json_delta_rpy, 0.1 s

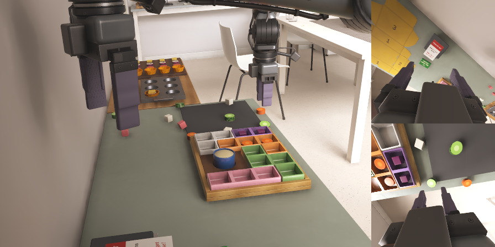R -138 -254 100, 0 0 -100, -27 -96 0, 40. L 394 187 337, 5 4 -100, 22 -98 -3, 94. Base. Camera 462 658 517, -32 -86 -41, -93 37 -7

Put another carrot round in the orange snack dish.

{"right": {"position": {"x": -10.7, "y": -19.3, "z": -0.3}}}
